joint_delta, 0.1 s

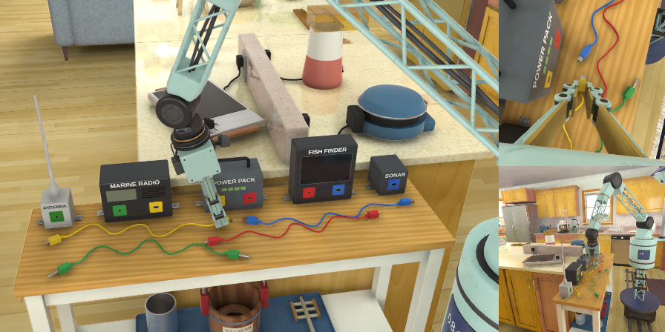R joints 39 51 105 -17 36 152, 541 -488 42, -25 -2 -97, -7 100 0, 14. Torso joints 236. Base. Camera 694 669 916, -17 -83 -53, -98 19 1

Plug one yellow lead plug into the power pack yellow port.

R494483515468490440486
